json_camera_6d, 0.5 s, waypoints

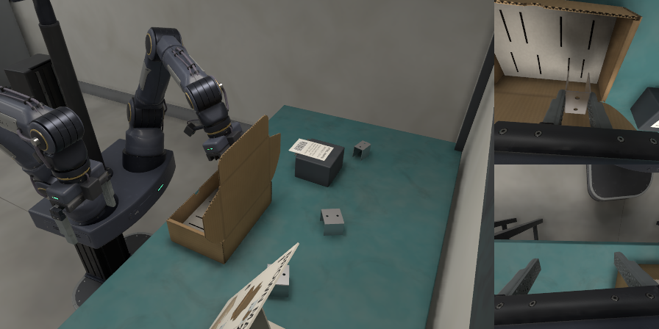R -335 117 820, 4 80 59, 40 -56 73, 110. L -21 23 980, 36 85 39, 49 -53 69, 31. Base. Camera 724, -4 -80 -59
{"right": {"position": [-0.335, 0.117, 0.820], "rotation": [-0.917, -0.209, 0.339, 0.396, -0.557, 0.730], "gripper": 0.110}, "left": {"position": [-0.021, 0.023, 0.980], "rotation": [-0.796, 0.058, 0.602, 0.486, -0.531, 0.694], "gripper": 0.031}, "base": [0.000, 0.000, 0.000]}

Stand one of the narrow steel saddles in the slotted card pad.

{"right": {"position": [-0.335, 0.117, 0.820], "rotation": [-0.917, -0.208, 0.339, 0.396, -0.557, 0.730], "gripper": 0.110}, "left": {"position": [-0.023, 0.027, 0.979], "rotation": [-0.792, 0.056, 0.608, 0.492, -0.532, 0.690], "gripper": 0.000}, "base": [0.000, 0.000, 0.000]}
